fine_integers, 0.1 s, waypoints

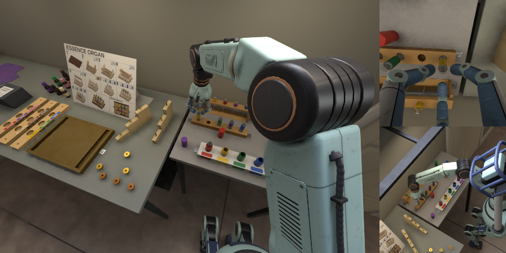R 508 254 103, 0 0 -100, 59 81 0, 30, tips 0 -23 146, 20 11 146, -20 11 146. Base. Camera 48 222 592, 58 10 -81, 16 -99 0
50763,25351,10301,9689,29876,4,2976,0,-2287,14617,1990,1125,14648,-2015,1091,14590,0,0,0

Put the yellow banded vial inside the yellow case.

50770,25379,8026,9693,29876,3,3032,0,-2374,14633,2033,1110,14650,-2057,1132,14605,23,-17,-3
